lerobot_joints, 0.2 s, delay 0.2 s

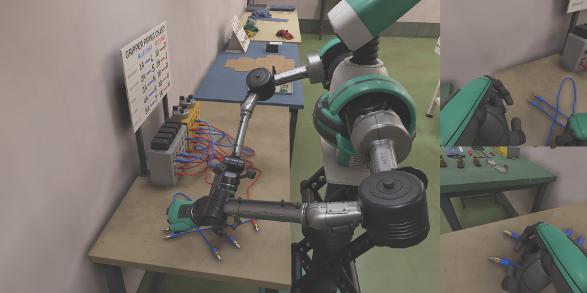R joints 76 2 -120 79 71 -11 52, 339 213 31, -37 33 -87, 66 75 1, 13, tips 18 27 106, 18 66 107, 6 43 74, -10 40 66, -22 39 59. L joints 70 92 -91 111 107 -27 11, 433 322 180, -1 -50 -87, -100 3 -1, 13, tips 18 -27 106, 17 -67 108, 6 -43 74, -10 -40 66, -22 -39 59. Torso joints 390. Base. Camera 232 952 818, 16 -84 -53, -98 -18 0
{"right_j1.pos": 75.8, "right_j2.pos": 2.3, "right_j3.pos": -120.3, "right_j4.pos": 78.9, "right_j5.pos": 71.4, "right_j6.pos": -11.4, "right_j7.pos": 51.9, "right_grip.pos": 13, "right_thumb_x.pos": 17.7, "right_thumb_y.pos": 27.3, "right_thumb_z.pos": 106.3, "right_index_x.pos": 17.7, "right_index_y.pos": 66.3, "right_index_z.pos": 107.4, "right_middle_x.pos": 6.4, "right_middle_y.pos": 43.5, "right_middle_z.pos": 74.1, "right_ring_x.pos": -10.1, "right_ring_y.pos": 40.3, "right_ring_z.pos": 66.2, "right_little_x.pos": -21.6, "right_little_y.pos": 39.4, "right_little_z.pos": 59.4, "left_j1.pos": 70.4, "left_j2.pos": 91.8, "left_j3.pos": -90.8, "left_j4.pos": 110.9, "left_j5.pos": 106.7, "left_j6.pos": -26.5, "left_j7.pos": 11.4, "left_grip.pos": 14, "left_thumb_x.pos": 17.6, "left_thumb_y.pos": -27.0, "left_thumb_z.pos": 106.0, "left_index_x.pos": 17.2, "left_index_y.pos": -66.9, "left_index_z.pos": 108.0, "left_middle_x.pos": 6.3, "left_middle_y.pos": -43.4, "left_middle_z.pos": 74.2, "left_ring_x.pos": -9.9, "left_ring_y.pos": -40.2, "left_ring_z.pos": 65.8, "left_little_x.pos": -21.7, "left_little_y.pos": -39.3, "left_little_z.pos": 59.2, "t1.pos": 390.0, "forward.pos": 0.0, "left.pos": 0.0, "turn_left.pos": 0.0}

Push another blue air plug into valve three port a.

{"right_j1.pos": 70.7, "right_j2.pos": 0.0, "right_j3.pos": -119.4, "right_j4.pos": 73.2, "right_j5.pos": 80.3, "right_j6.pos": -11.2, "right_j7.pos": 38.4, "right_grip.pos": 13, "right_thumb_x.pos": 17.6, "right_thumb_y.pos": 27.1, "right_thumb_z.pos": 106.3, "right_index_x.pos": 17.7, "right_index_y.pos": 66.3, "right_index_z.pos": 107.4, "right_middle_x.pos": 6.5, "right_middle_y.pos": 43.5, "right_middle_z.pos": 74.2, "right_ring_x.pos": -10.1, "right_ring_y.pos": 40.4, "right_ring_z.pos": 66.3, "right_little_x.pos": -21.4, "right_little_y.pos": 39.4, "right_little_z.pos": 59.4, "left_j1.pos": 70.4, "left_j2.pos": 91.8, "left_j3.pos": -90.8, "left_j4.pos": 110.9, "left_j5.pos": 106.6, "left_j6.pos": -26.5, "left_j7.pos": 11.5, "left_grip.pos": 14, "left_thumb_x.pos": 17.6, "left_thumb_y.pos": -26.8, "left_thumb_z.pos": 106.3, "left_index_x.pos": 17.1, "left_index_y.pos": -67.1, "left_index_z.pos": 108.1, "left_middle_x.pos": 6.2, "left_middle_y.pos": -43.4, "left_middle_z.pos": 74.1, "left_ring_x.pos": -9.9, "left_ring_y.pos": -40.2, "left_ring_z.pos": 65.6, "left_little_x.pos": -21.5, "left_little_y.pos": -39.3, "left_little_z.pos": 59.3, "t1.pos": 389.8, "forward.pos": 0.0, "left.pos": 0.0, "turn_left.pos": 0.0}
